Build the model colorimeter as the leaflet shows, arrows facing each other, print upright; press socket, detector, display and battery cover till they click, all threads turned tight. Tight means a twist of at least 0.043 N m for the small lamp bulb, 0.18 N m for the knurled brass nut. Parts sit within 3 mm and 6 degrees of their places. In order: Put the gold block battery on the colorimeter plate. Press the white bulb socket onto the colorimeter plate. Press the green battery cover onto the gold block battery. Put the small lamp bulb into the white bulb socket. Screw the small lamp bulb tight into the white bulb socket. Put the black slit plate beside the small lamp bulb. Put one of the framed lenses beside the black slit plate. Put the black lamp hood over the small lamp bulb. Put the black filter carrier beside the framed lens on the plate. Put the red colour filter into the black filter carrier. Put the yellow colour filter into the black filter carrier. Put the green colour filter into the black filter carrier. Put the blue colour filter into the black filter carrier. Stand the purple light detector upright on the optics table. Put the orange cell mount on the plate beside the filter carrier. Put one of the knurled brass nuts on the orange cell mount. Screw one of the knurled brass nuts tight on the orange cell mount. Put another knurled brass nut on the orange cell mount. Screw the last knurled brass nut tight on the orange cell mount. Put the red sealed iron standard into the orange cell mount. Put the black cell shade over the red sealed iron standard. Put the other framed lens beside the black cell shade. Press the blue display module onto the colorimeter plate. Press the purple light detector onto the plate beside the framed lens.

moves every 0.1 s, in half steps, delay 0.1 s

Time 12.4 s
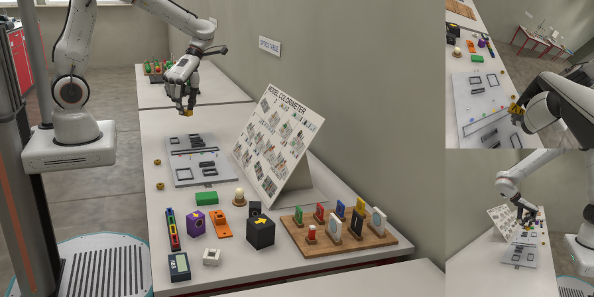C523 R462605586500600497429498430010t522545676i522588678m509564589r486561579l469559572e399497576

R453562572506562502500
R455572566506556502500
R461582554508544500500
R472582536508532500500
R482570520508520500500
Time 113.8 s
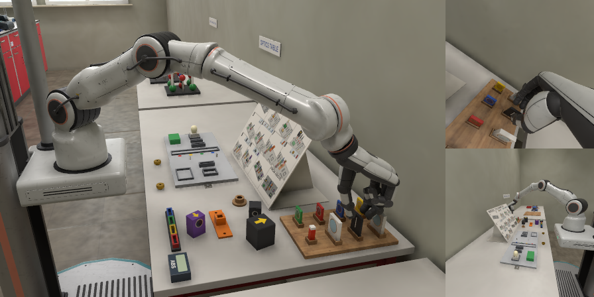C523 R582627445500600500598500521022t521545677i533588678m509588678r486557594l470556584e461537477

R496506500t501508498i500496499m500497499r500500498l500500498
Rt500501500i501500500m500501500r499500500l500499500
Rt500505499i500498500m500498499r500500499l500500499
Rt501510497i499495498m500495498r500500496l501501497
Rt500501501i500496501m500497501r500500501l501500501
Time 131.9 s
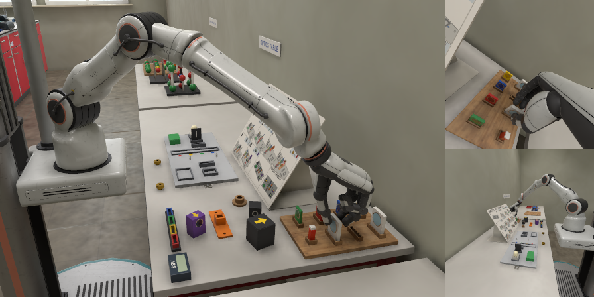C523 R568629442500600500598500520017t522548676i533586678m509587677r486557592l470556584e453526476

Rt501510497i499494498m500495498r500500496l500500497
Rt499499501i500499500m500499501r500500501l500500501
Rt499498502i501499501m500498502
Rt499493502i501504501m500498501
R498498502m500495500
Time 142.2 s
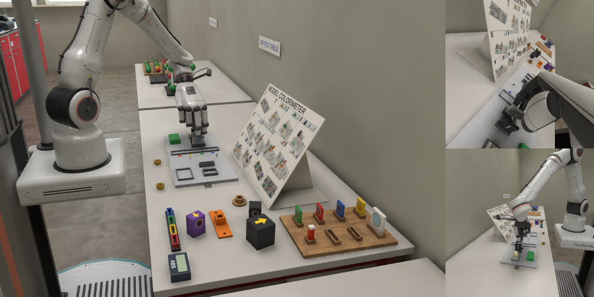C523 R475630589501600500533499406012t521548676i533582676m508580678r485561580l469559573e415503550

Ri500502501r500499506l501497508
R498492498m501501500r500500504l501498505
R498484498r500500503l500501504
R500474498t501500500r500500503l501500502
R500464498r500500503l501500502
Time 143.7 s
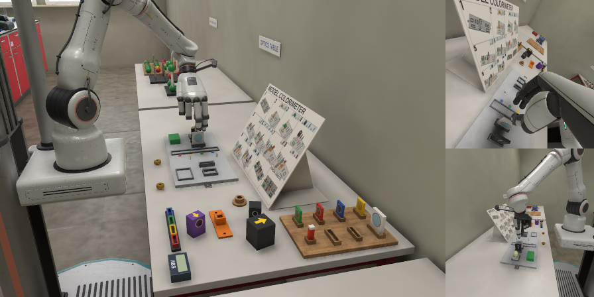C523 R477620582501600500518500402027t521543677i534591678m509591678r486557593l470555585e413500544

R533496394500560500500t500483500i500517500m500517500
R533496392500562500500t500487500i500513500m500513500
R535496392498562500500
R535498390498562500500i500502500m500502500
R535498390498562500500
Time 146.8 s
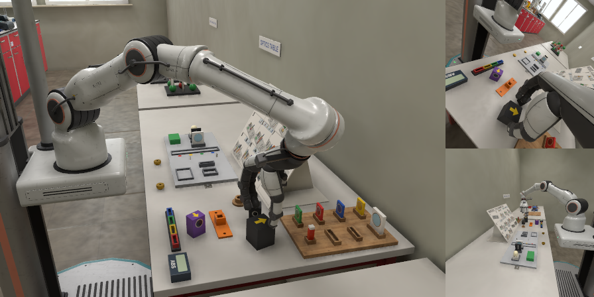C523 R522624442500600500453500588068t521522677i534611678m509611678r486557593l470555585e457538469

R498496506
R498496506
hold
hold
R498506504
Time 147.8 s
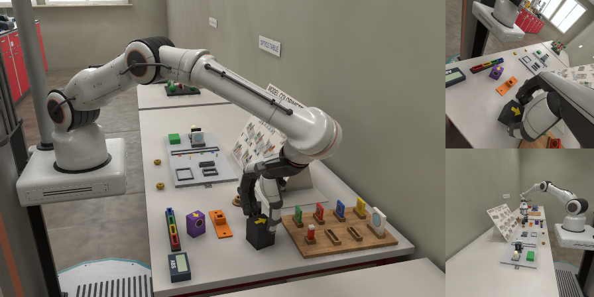C523 R522630444499600500454500589068t521522677i534611678m509611678r486557593l470555585e458539469

R498512500500500498500i500499500m500499500
R498508502t500509499i500496500m500497499r500500498l500500498
Rt500501500i500499500m500499500r500500501l500501500
Rt500506500i500496500m500496500r500500499l500500499
Rt500498500i500499500m500499501r500500501l500500501
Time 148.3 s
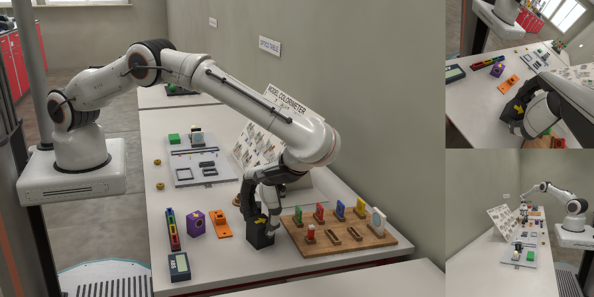C523 R522633444499600500454500589059t521528676i534608678m509608677r486557593l470556584e458540469

Rt500503500i500494500m500494500
Rt500503500i500490500m500490500
Ri500495500m500495500
Rt500501500i499500500m499500500
Rt500508498i499498499m500499499r500500498l501500498
Rt501515497i499494499m500495498r500500496l501500496
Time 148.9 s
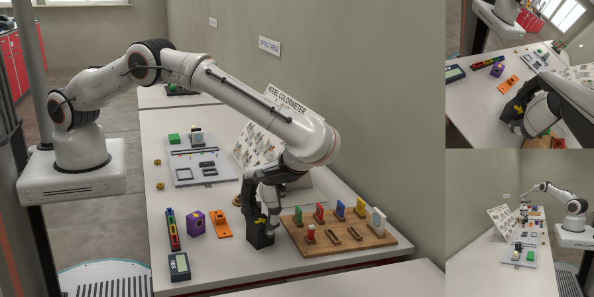C523 R522633444499600500454500589050t521530677i533601678m509601678r486557593l470556585e458540469

Rt501517496i500492498m500492497r500500496
Rt501515497i500491498r500500496l501501496
R498494500t501516497i499491498m500491498r500500496l501501496
R498488500r500501496
R496480500r500501496l500501497
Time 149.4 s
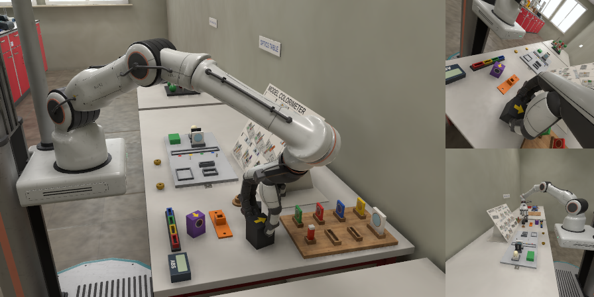C523 R522632443499600500454500589047t521532676i534600678m509601678r486557587l470557578e458540469

R496474502
R498478502r499501496l500501497
R498488502
Rr499501497l500501497
hold
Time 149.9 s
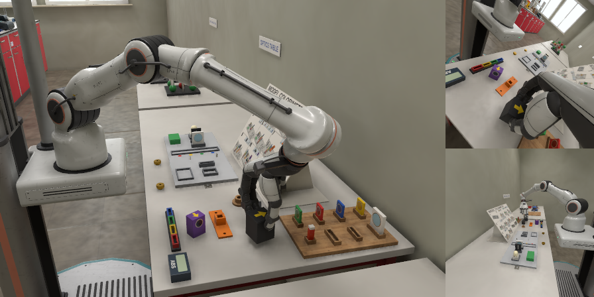C523 R522628444499600500454500589047t521532676i533600678m509600678r486558581l469558573e457538469

Rr500502499l500501499
hold
Rr500502499
R498498500
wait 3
R494472508500494500500
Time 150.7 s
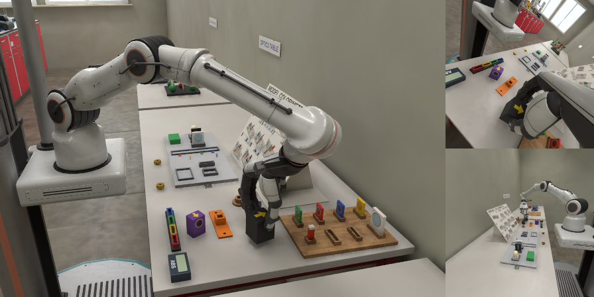C523 R522628443499600500454500589047t521532676i533600678m509600678r486561580l469559572e457539469

R492446518500486500500
R486428544500470500500
R478428566500454500500
R475436580500442502500
R473448584500438502500
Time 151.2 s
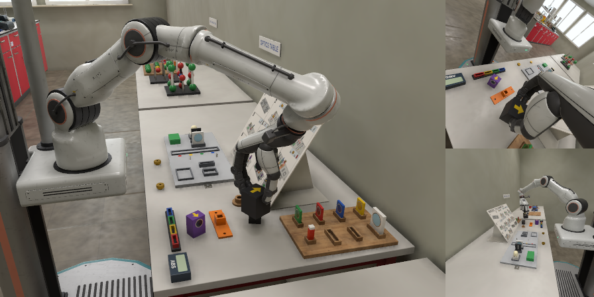C523 R519614453501600499432501573047t521532676i533600678m509600678r486561580l469559572e455529477

R471460586500438504500
R469464588500438504500
R471470588500438504500
R471474586500438504500
R471478584500438504500
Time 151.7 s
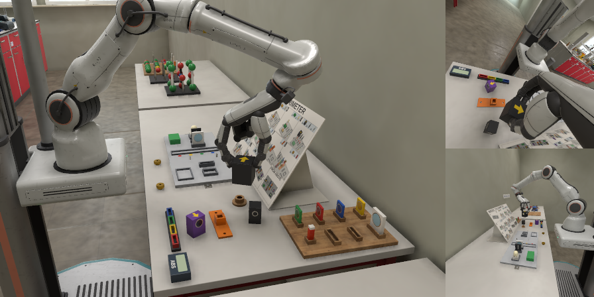C523 R511604478501600499402501518047t521532676i533600678m509600678r486561580l469559572e447512499

R471480586502438504500
R471482586500438502500
R471484586500438502500
R471486584500438502500
R473486582500440502500
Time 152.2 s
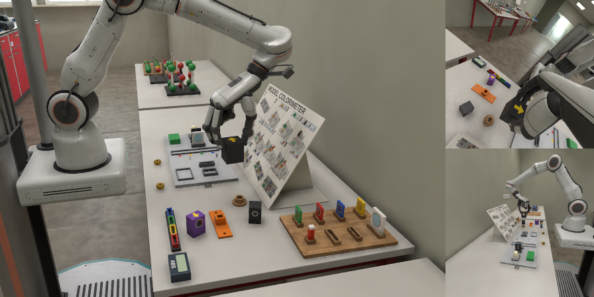C523 R504600501501600499408500460047t521532676i533600678m509600678r486561580l469559572e435502514

R473488582500440502500
R473490582500440502500
R472492582502440502500
R472492580502440502500
R471494582502440502500
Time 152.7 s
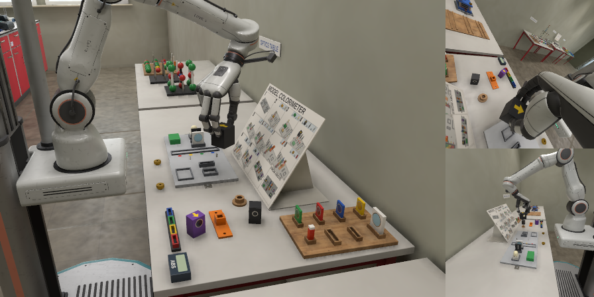C523 R497598523499600499445499417047t521532676i533600678m509600678r486561580l469559572e421496522

R474494582500440500500
R474496580502440500500
R474496580502440500500
R473498582502438500500
R474500580502440500500
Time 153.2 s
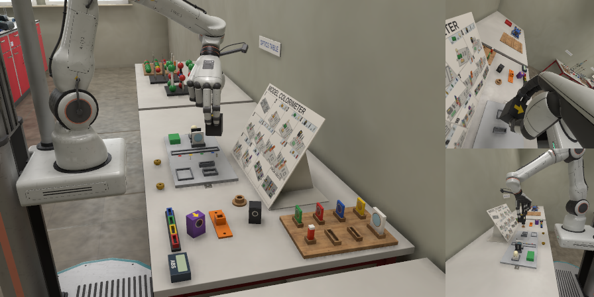C523 R491597543500600498494498400047t521532676i533600678m509600678r486561580l469559572e410493524

R472500580502440500500
R472500580502438500500
R474502580502438500500
R476504582502438502500
R474506582502440502500
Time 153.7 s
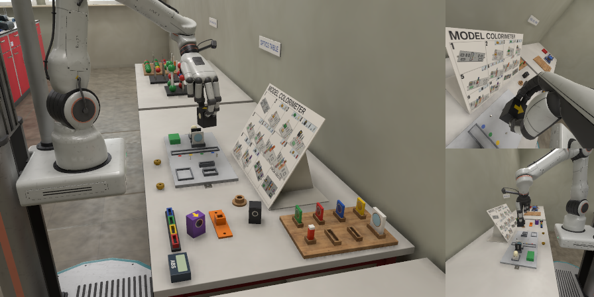C523 R484598565500600498550498413047t521532676i533600678m509600678r486561580l469559572e401492523

R474508580504440500500
R474510578504440500500
R476510578504440500500
R476512580504438500500
R474516580504438502500
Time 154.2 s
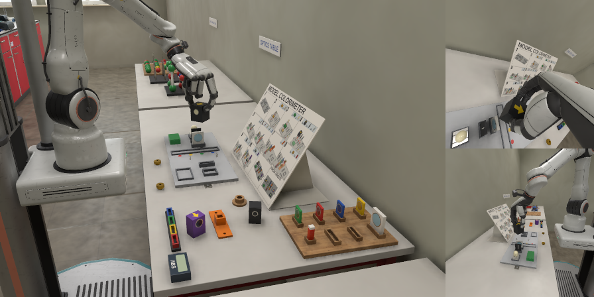C523 R476602590501600497592498460047t521532676i533600678m509600678r486561580l469559572e396491521

R476520580504440502500
R478526578504440500500
R478536574504442500500
R480542566504448500500
R486542544504466500500
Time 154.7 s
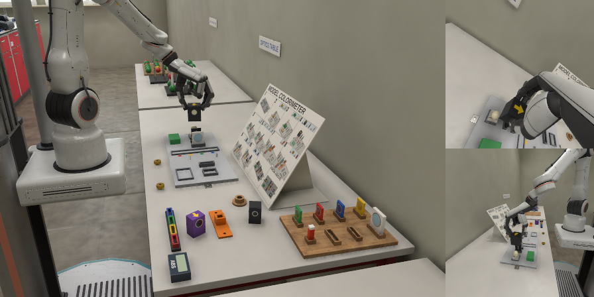C523 R470609609501600498600499510047t521532676i533600678m509600678r486561580l469559572e396491523

R494536520504482500500
R500520504
R502506498
hold
hold
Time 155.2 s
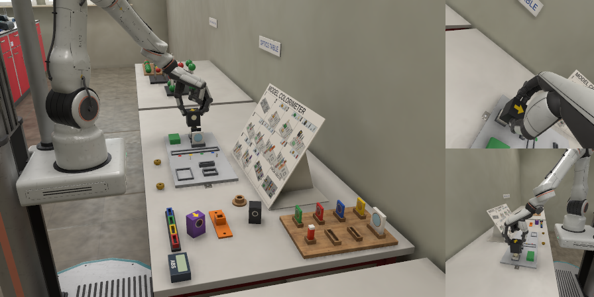C523 R468616614502600499597499522047t521532676i533600678m509600678r486561580l469559572e398492527

hold
hold
R502498496
R504498494
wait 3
R500500498
R500504500
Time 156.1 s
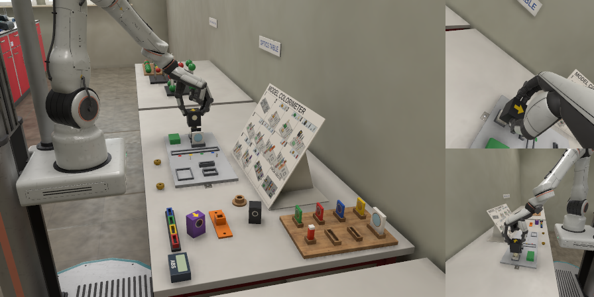C523 R469616614502600500598499522047t521532676i533600678m509600678r486561580l469559572e398492527

R500508500500500502500
R500510500
R500510500
R498510500
R498510498
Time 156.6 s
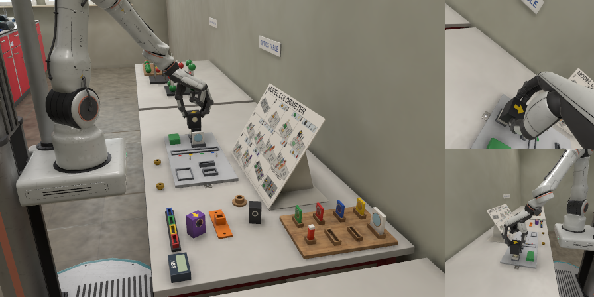C523 R469618614501600499598500522047t521532676i533600678m509600678r486561580l469559572e399492529

R500508498502500500500
R500508498i500492499m499491497
R500510498
R500510498
R500508498
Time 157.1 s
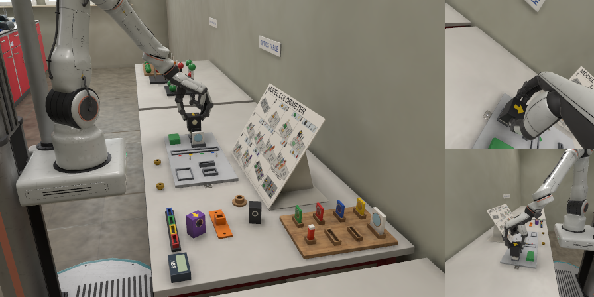C523 R469622614501600500598499522047t521532676i534600678m509600678r486561580l469559572e400493531

R500508498
R500510498
R498510498
R498508498
R500508498
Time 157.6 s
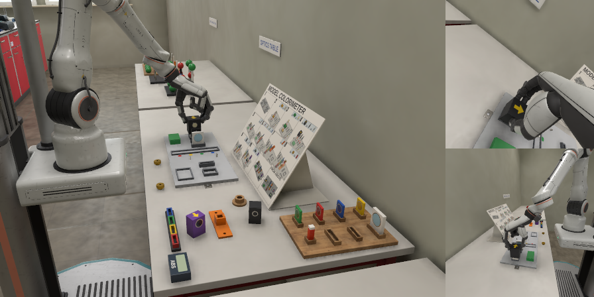C523 R469624614500600500598500522047t521532676i534600678m509600678r486561580l469559572e401493532

R500510498
R500510498
R500508498
R500508498
R500510498
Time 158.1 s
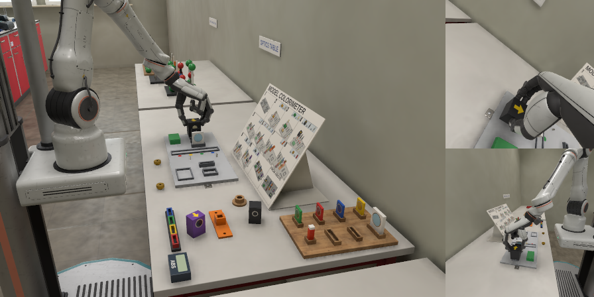C523 R469627614501600500598499522047t521532676i534600678m509600678r486561580l469559572e402494534

R498510498
R498508498
R500508498
R500510498
R500508496
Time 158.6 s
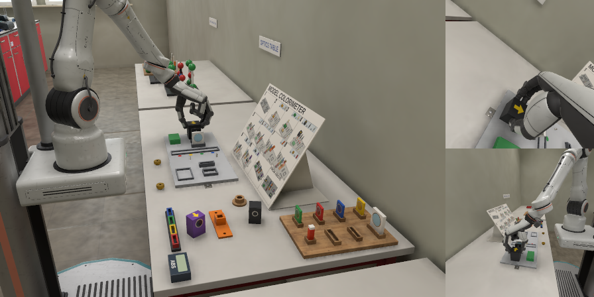C523 R469630614501600500598499522047t521532676i534600678m509600678r486561580l469559572e403495536

R500498498
hold
hold
hold
hold
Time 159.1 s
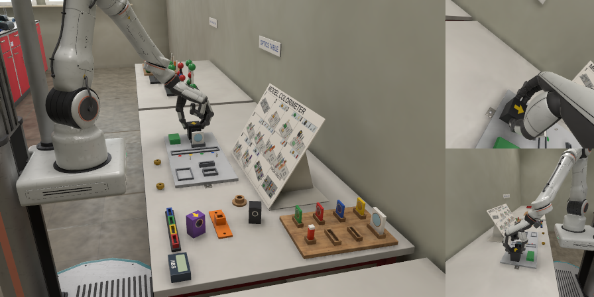C523 R469630614501600500598499522047t521532676i534600678m509600677r486561580l469559572e403495536

hold
Rt501511498i499494499m500494498
Rt500503500i500498500m500498500
Rt500499500i500501500m500501500
Rt500499500i500501500m500501500
R498500496t500499500i500502500m500502500
Rt500498500i500503500m500502500
Rt500495500i500506500m500505500r500499502l500499502
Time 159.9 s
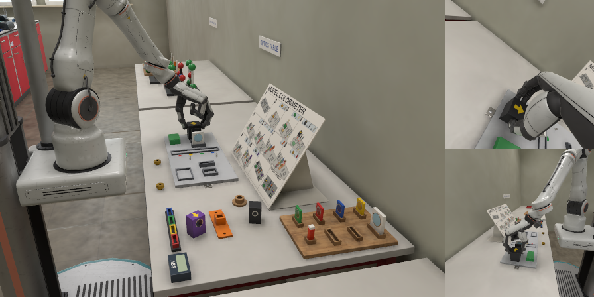C523 R469630614501600500598499522052t521530676i534602678m509603678r486561580l469559572e403495536

Rt500496500r500499505l501497504
Rm500503500r500499504l501497508
Rr500498508l500499505
R500496500r500499506l500500503
R500490500r499501505l501500502
